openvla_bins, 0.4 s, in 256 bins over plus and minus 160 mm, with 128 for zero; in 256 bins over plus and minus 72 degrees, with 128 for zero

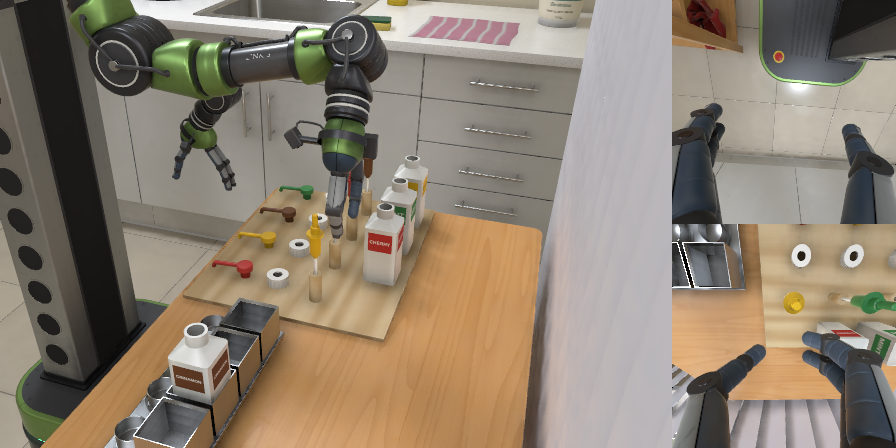R 8 -10 923, -2 85 52, 22 -50 84, 40, tips 0 -29 146, 12 28 146, -12 28 146. L -328 -113 1568, -1 86 51, -95 -17 27, 126, tips 0 75 145, 12 -74 147, -12 -74 147. Base. Camera 1394, 1 -86 -50

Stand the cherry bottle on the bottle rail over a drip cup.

168 103 172 126 128 128 80 128 128 128 128 128 128 128 128 128 128 128 128 128 128 128 255 128 128 128 128 128 128 128 128 128 128 128 128
